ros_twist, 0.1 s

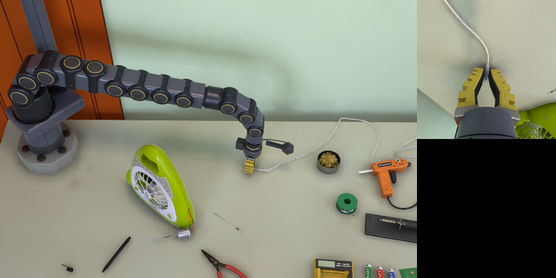R 450 372 19, -4 -2 -100, 49 -87 0, 3. Camera 1115 -374 1350, -47 42 -77, 69 73 -2

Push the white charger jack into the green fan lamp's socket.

twist: {linear: {x: 0.000, y: 0.001, z: 0.030}, angular: {x: 0.00, y: 0.00, z: 0.00}}
gripper: {position: 0.000}
